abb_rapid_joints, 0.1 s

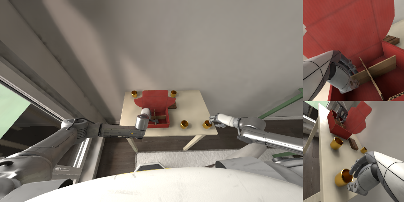R joints -12 83 -43 108 48 0 -4, 403 -510 92, 19 -6 -98, 74 67 10, 22, tips 15 32 134, 26 70 135, 7 69 135, -11 43 71. L joints 42 24 -93 94 -7 -67 112, 532 -35 51, 11 -18 -98, -99 2 -12, 13, tips 16 -36 134, 25 -65 135, 7 -65 136, -11 -43 71. Torso joints 901. Base. Head -6 53. Camera 128 -11 799, 60 -6 -80, -10 -99 0
T_ROB_R: MoveAbsJ [-11.6,82.8,-42.5,108.1,47.8,0.4,-3.8], vmax, fine, tool0;
T_ROB_R: g_MoveTo 21.8;
T_ROB_R: Set_thumb [15.4,31.6,134.3];
T_ROB_R: Set_index [25.9,69.7,135.3];
T_ROB_R: Set_middle [6.9,69.5,135.2];
T_ROB_R: Set_ring [-10.8,43.0,70.9];
T_ROB_L: MoveAbsJ [41.8,24.3,-93.0,94.4,-7.4,-66.8,111.6], vmax, fine, tool0;
T_ROB_L: g_MoveTo 13.0;
T_ROB_L: Set_thumb [16.1,-35.9,134.1];
T_ROB_L: Set_index [25.3,-65.2,135.1];
T_ROB_L: Set_middle [6.7,-65.2,135.8];
T_ROB_L: Set_ring [-10.7,-43.3,70.9];
Set_torso [900.6];
Set_base [0.0,0.0,0.0];
Set_head [-5.8,52.6];

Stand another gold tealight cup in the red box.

T_ROB_R: MoveAbsJ [-10.3,80.4,-43.9,106.0,47.2,0.0,-4.7], vmax, fine, tool0;
T_ROB_R: g_MoveTo 21.4;
T_ROB_R: Set_thumb [14.9,31.7,134.2];
T_ROB_R: Set_ring [-11.3,43.8,70.6];
T_ROB_L: g_MoveTo 13.5;
T_ROB_L: Set_thumb [16.3,-35.7,134.1];
T_ROB_L: Set_index [25.4,-65.2,135.1];
T_ROB_L: Set_middle [6.7,-65.3,135.7];
T_ROB_L: Set_ring [-10.7,-43.3,70.3];
Set_base [0.1,0.0,0.0];
